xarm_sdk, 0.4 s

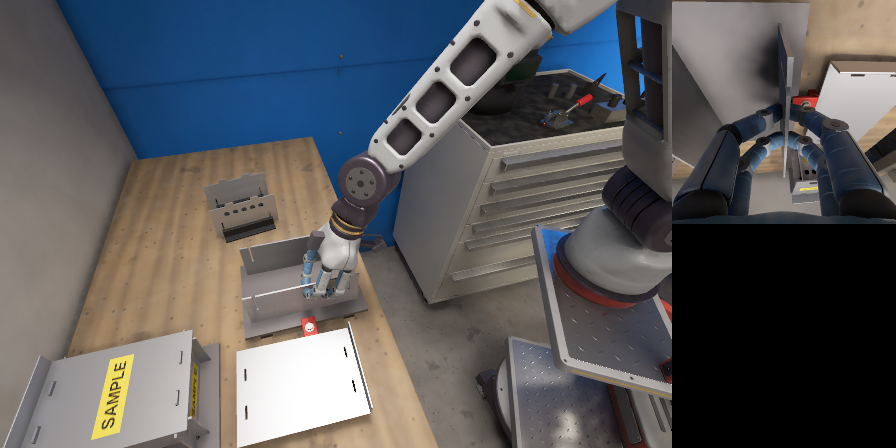R 810 217 91, 29 26 -92, -55 83 6, 0, tips 19 -6 145, 18 6 146, -18 6 146, -18 -6 145. Base. Camera 676 531 606, 20 -67 -71, -96 -29 0
arm.set_servo_cartesian([810.0, 216.9, 90.8, 176.4, 22.6, -148.0])
arm.set_gripper_position(0)
arm.move_thumb(18.9, -5.8, 145.3)
arm.move_index(18.4, 6.1, 146.2)
arm.move_middle(-18.4, 6.2, 146.0)
arm.move_ring(-18.4, -6.0, 145.4)
base.move(0.0, 0.0, 0.0)

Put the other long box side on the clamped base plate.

arm.set_servo_cartesian([810.2, 215.9, 89.5, 176.3, 22.8, -148.1])
arm.move_thumb(18.9, -4.8, 144.3)
arm.move_index(18.4, 3.2, 145.2)
arm.move_middle(-18.4, 3.1, 145.0)
arm.move_ring(-18.4, -4.0, 144.4)
